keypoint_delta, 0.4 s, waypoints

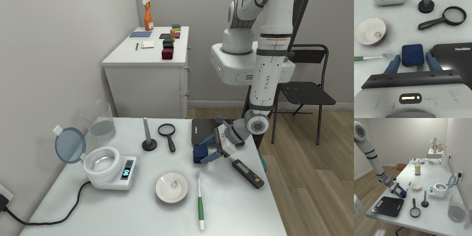R 85 535 451, -71 70 2, 4 0 100, 69. Camera 568, -2 63 78, 100 3 0

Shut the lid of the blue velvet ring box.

R502495500500500495500501504
